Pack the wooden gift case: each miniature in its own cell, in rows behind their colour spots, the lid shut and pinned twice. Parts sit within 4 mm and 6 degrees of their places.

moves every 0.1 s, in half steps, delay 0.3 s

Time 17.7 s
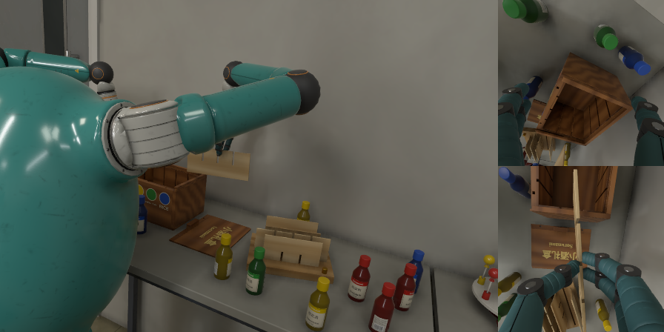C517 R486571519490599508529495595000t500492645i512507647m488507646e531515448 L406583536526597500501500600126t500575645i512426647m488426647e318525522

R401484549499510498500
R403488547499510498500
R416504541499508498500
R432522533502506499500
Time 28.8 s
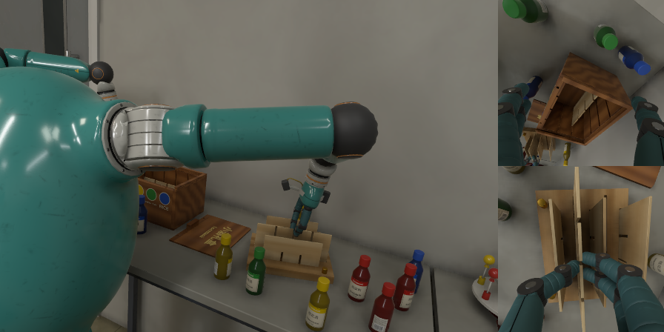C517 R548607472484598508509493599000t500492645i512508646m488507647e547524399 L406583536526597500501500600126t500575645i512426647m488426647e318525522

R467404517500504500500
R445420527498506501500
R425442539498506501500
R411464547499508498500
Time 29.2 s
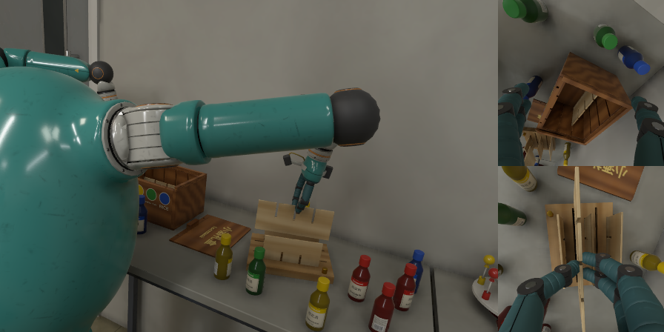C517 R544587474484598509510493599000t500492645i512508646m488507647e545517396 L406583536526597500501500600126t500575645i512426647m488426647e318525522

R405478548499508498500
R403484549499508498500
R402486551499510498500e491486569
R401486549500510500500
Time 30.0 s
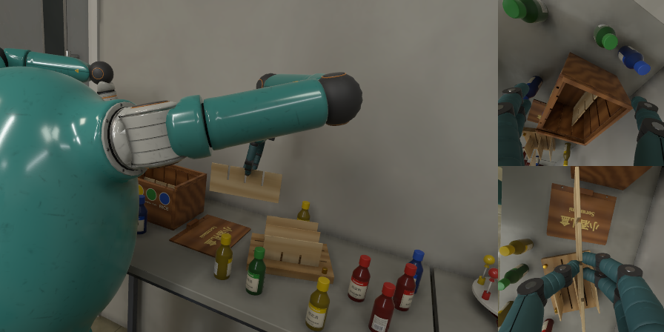C517 R506575493488599509522494597000t500492645i512508646m488507647e542513420 L406583536526597500501500600126t500575645i512426647m488426647e318525522

R403486549498508501500
R403484549499508498500
R403488549499508498500
R403486549499510498500
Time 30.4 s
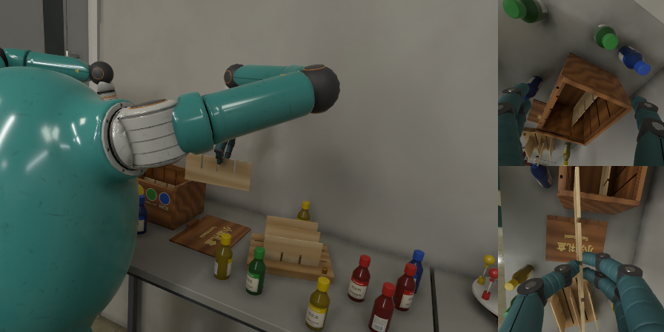C517 R488572502490599509528494596000t500492645i512508646m488507647e537511434 L406583536526597500501500600126t500575645i512426647m488426647e318525522

R403486547500510500500e429482575
R403486547500508500500e423480568
R405486546499508498500
R407488546499508498500
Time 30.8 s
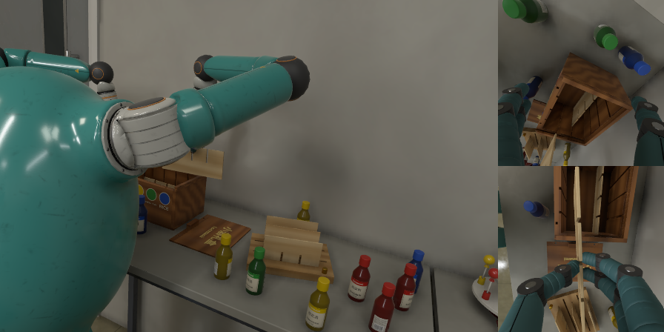C517 R467569513492599508534495594000t500492645i512508646m488507647e525509452 L406583536526597500501500600126t500575645i512426647m488426647e318525522

R420508540499508498500
R438526531
R465536518502502499500
R489536507
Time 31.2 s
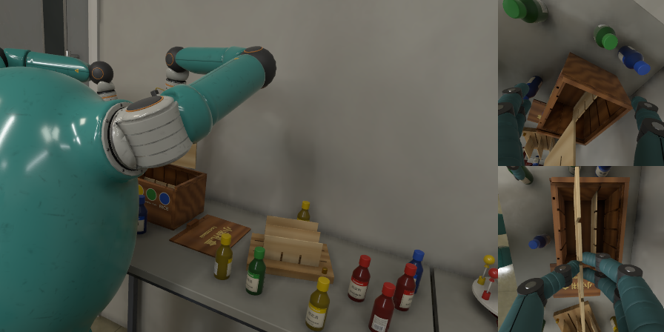C517 R447567523494600508540495592000t500492645i512508646m488507647e507506467 L406583536526597500501500600126t500575645i512426647m488426647e318525522

R500522500
hold
hold
hold
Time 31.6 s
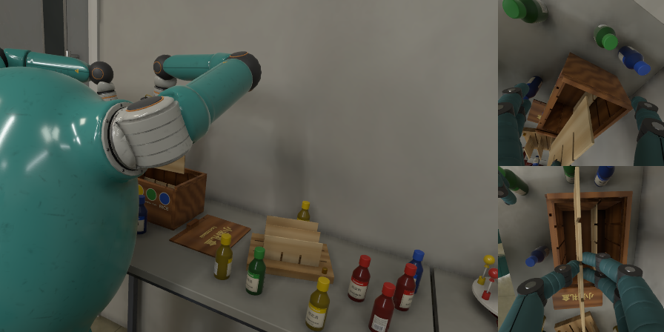C517 R441574526495600508541495591000t500492645i512508646m488507647e500510473 L407583536526597500501500600126t500575645i512426647m488426647e318525522

R501506502503500497500
R501514504506498492500
R501518502
R500520500501500498500e496500501
R500520500
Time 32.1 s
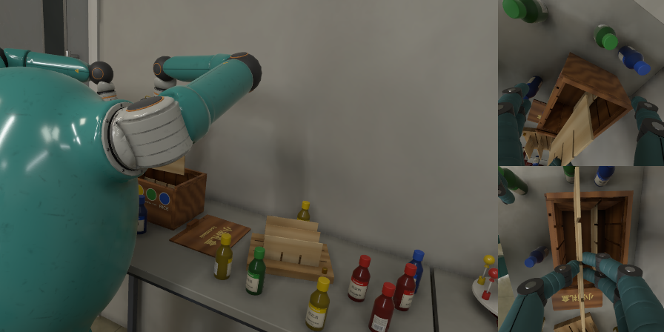C517 R441575526496599509541493591000t500492645i512508646m488507647e500510473 L406583536526597500501500600126t500575645i512426647m488426647e318525522

R500514500
R500512500501500502500
R502510499501500504500
R504510499504500507500
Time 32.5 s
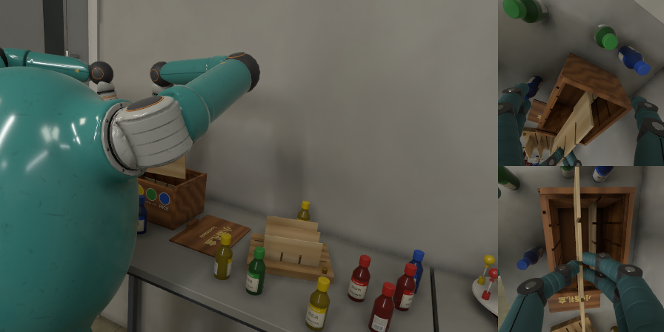C517 R441579527498599511540491591000t500492645i512508646m488507647e499511473 L406583536526597500501500600126t500575645i512426647m488426647e318525522

R505512497505500509500
R507512496504500507500
R507512496504500507500
R504508499
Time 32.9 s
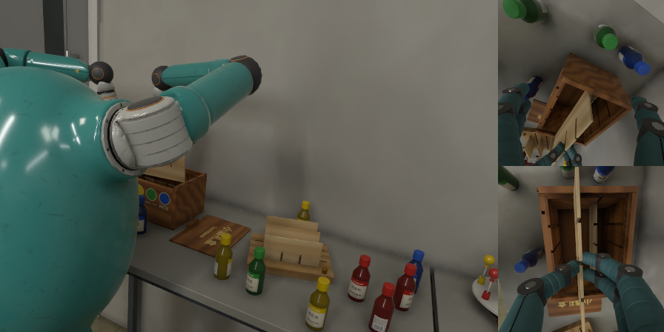C517 R441581526496599512541491591000t500492645i512508646m488507647e501512473 L406583536526597500501500600126t500575645i512426647m488426647e318525522

hold
hold
hold
R500518500
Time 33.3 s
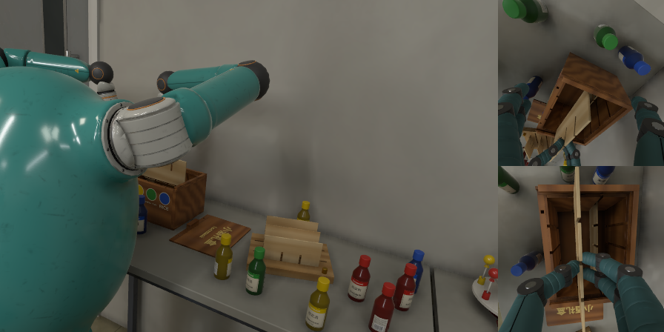C517 R443584526491598515541490591000t500492645i512508646m488507647e505514471 L406583536526597500501500600126t500575645i512426647m488426647e318525522

R500536500
R499552498
R500556500502500499500
R502560499500500500500
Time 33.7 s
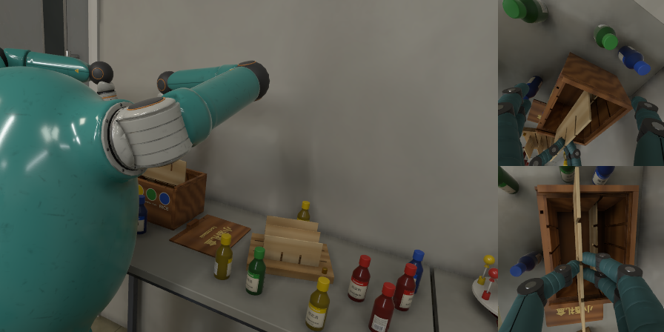C517 R443585526491598515541490591000t500492645i512508646m488507647e505514471 L406583536526597500501500600126t500575645i512426647m488426647e318525522

R502558499495500503500e498530509
R501548502488500507500
R501538504480500510500
R501532504476500511500
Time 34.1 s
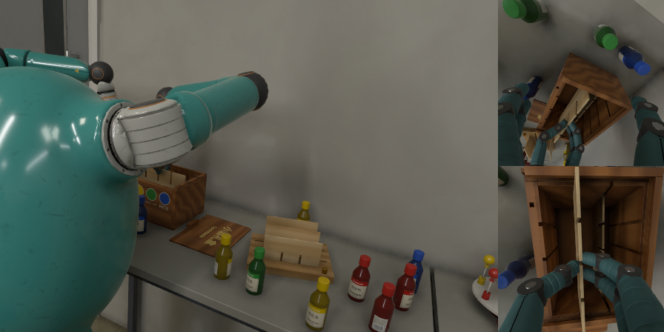C517 R443598526490599514541491591000t500492645i512508646m488507647e505523473 L406583536526597500501500600126t500575645i512426647m488426647e318525522

R503530503474500511500
R501528502480500510500
R500524500488500507500
R500520500
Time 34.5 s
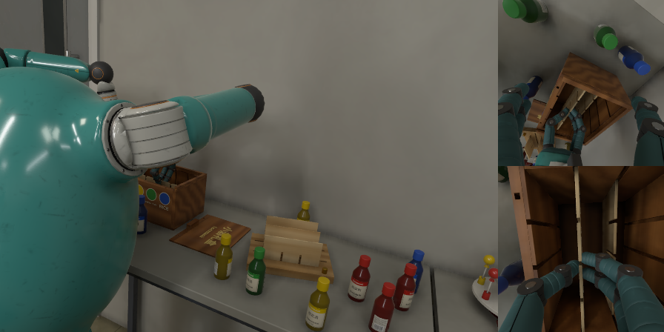C517 R443605526484599502541505591000t500491645i512507646m488507647e504529475 L406583536526597500501500600126t500575645i512426647m488426647e318525522

R500518500498502501500
hold
hold
hold
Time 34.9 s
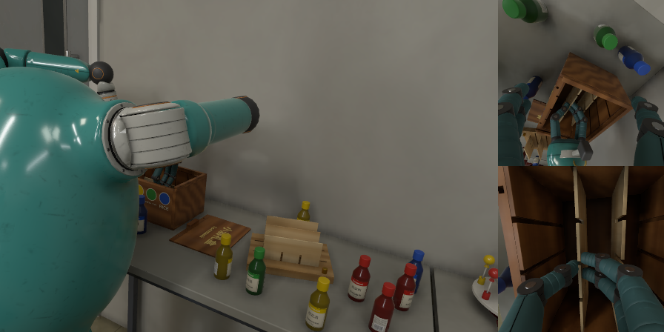C517 R443611526479597491541517590000t500491645i512507646m488507647e502536477 L406583536526597500501500600126t500575645i512426647m488426647e318525522

Rt500513494i500492497m500489496
Rt500504498i500497499m500496499
Rt500499500i500501500m500501500
Rt500498500i500502500m500502500
Rt500497500i500504500m500503500
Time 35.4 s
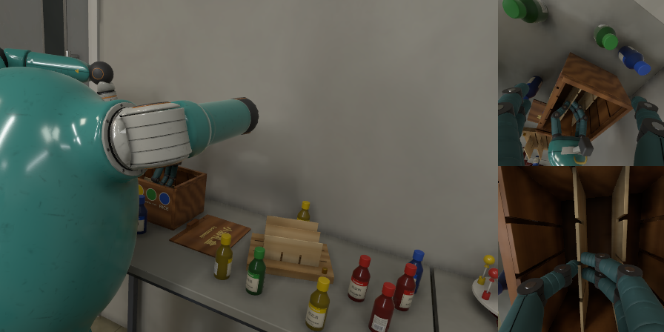C517 R443612526479597491541517590000t500490646i512507646m488507647e501536477 L406583536526597500501500600126t500575645i512426647m488426647e318525522

R500502500i500504500m500503500
Rt500498500m500503500
Ri500501500m500503499
R500496500i500501501m500502500
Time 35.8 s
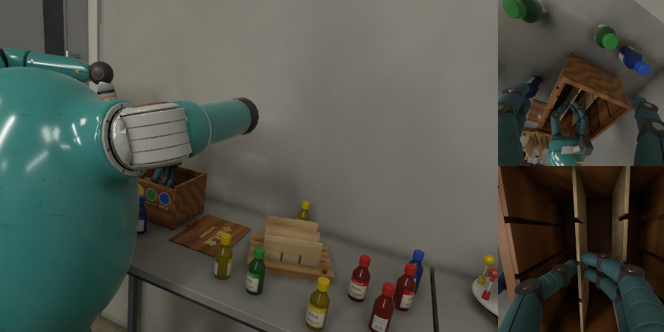C517 R443612526479597491541517590004t500488646i512509646m488509647e501536477 L406583536526597500501500600126t500575645i512426647m488426647e318525522

R500480500i500501501
R502460499500498500500m500501500
R514434496i500501500e512458491
R527416491500498500500e524446483
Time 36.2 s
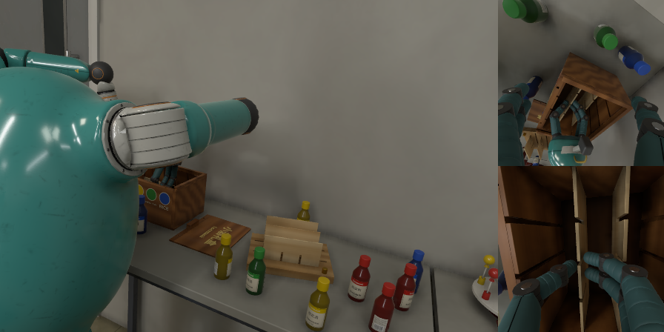C517 R443610526479597491541517590009t500486646i512512646m488512647e502536476 L406583536526597500501500600126t500575645i512426647m488426647e318525522

R552420484504496499500e546450469
R576446475504492499500e563466456
R596468472506490498500e573478447
R601488469506490498500e573490441
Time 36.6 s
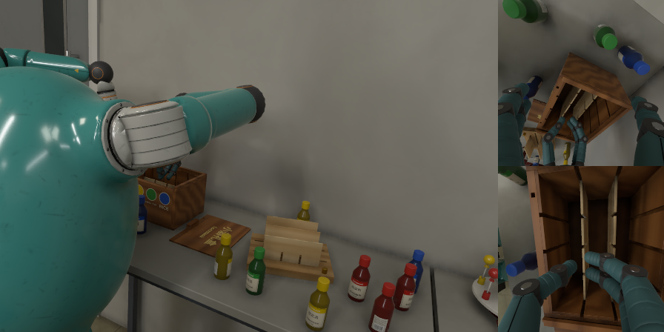C517 R449595524480598492539515591009t500486646i512513646m488513646e507526473 L406583536526597500501500600126t500575645i512426647m488426647e318525522

R603500468506492498500e570498438
R604498470506492498500e563496435
R603502468506490498500e559500433
R603500468506490498500e552500432
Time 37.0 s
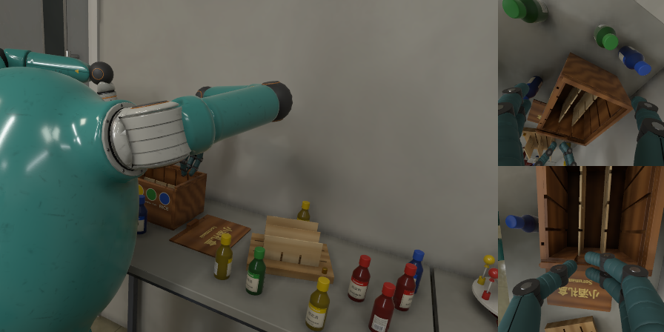C517 R470591518481598496533510594009t500486646i512513646m488513646e523523460 L406583536526597500501500600126t500575645i512426647m488426647e318525522

R605498468506490498500e546498432
R605502468506490498500e542500433
R603502468506490498500e536500434
R603500468506492498500
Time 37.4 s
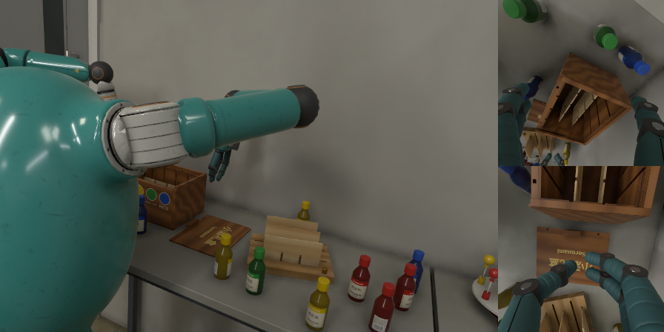C517 R489591512482598499528506596009t500486646i512513646m488513646e532523449 L406583536526597500501500600126t500575645i512426647m488426647e318525522

R603498468506492498500
R603500466506490498500
R603500466506490498500
R603502468506492498500
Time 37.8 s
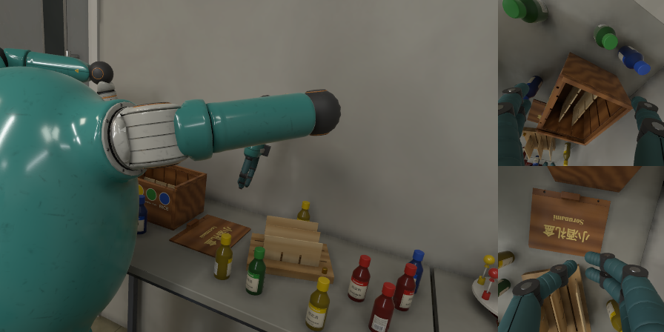C517 R514591504483598503520501598009t500486646i512513646m488513646e542523431 L406583536526597500501500600126t500575645i512426647m488426647e318525522

R603510468506492498500e511500458
R597522470506492498500
R574546476506492498500
R550564485
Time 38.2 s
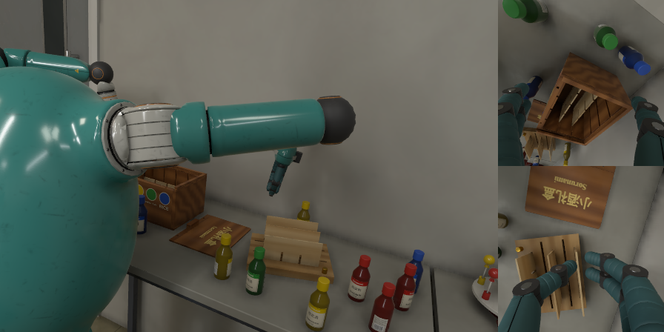C517 R533591498483598506514497599009t500486646i512513646m488513646e544524422 L406583536526597500501500600126t500575645i512426647m488426647e318525522

R525562491501498498500
R508544498
R500524500
hold
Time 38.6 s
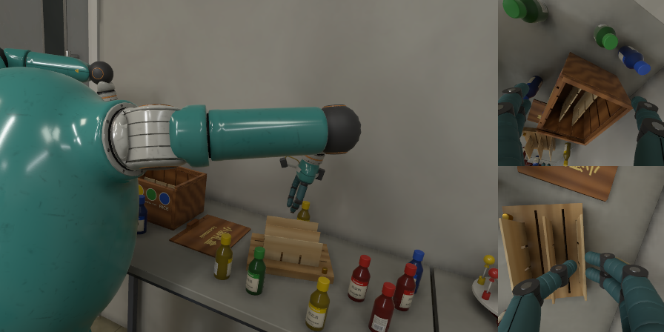C517 R548602494483598508510493599009t500486646i512513646m488513646e546528417 L406583536526597500501500600126t500575645i512426647m488426647e318525522

hold
hold
R502506508
R504514514
R501522510
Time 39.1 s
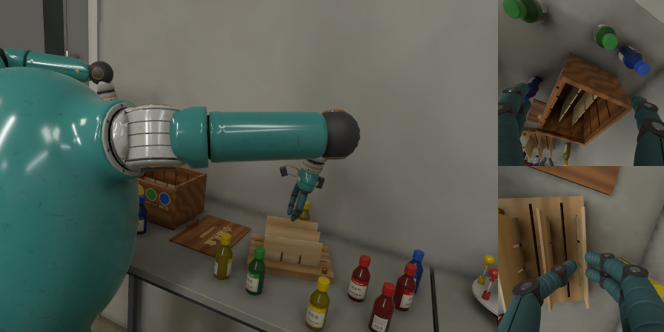C517 R548606494484598509510493599009t500486646i512513646m488513646e546530418 L406583536526597500501500600126t500575645i512426647m488426647e318525522

R501524504
R500522500
R500518500
R500512500
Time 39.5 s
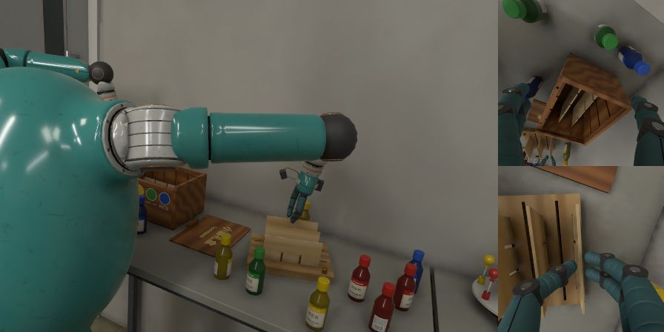C517 R548610496483598509510493599009t500486646i512513646m488513646e546532420 L406583536526597500501500600126t500575645i512426647m488426647e318525522

hold
hold
Rt500505499i500496500m500496500
Rt500506499m500495500
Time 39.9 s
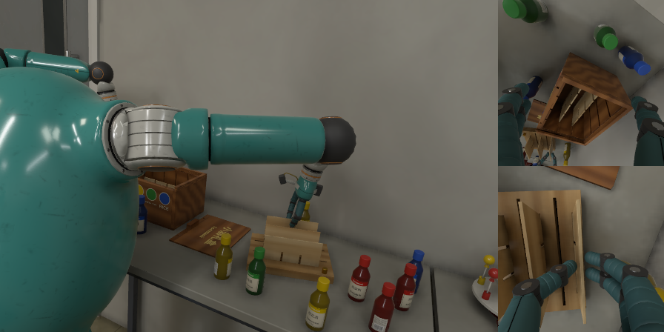C517 R548613496484598509510493599009t500486646i512513646m488513646e546534420 L406583536526597500501500600126t500575645i512426647m488426647e318525522

Rt500506500i500496500
Rt500502500i500495500m500495500
R500496500t500499500i500499500m500498500
R500482500t500506497i500496498m500495498
R500466500500498500500t500514494i500492496m500492496e498480499
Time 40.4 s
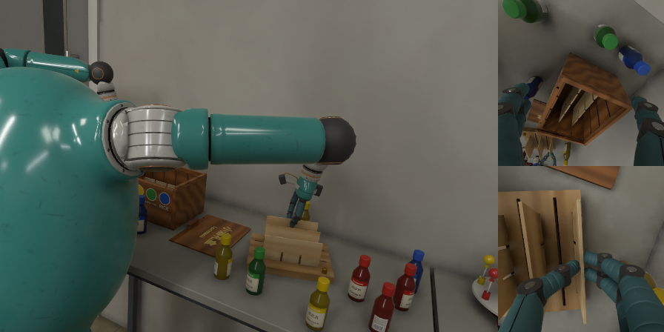C517 R548613495484598509510493599002t500491646i512510647m488509647e546534420 L406583536526597500501500600126t500575645i512426647m488426647e318525522

R494450502500496500500t500519490i500488494m500488494e497472497
R483438507500494500500t500517491
R455440516499484502500i500487495m500487494
R429438527499474502500
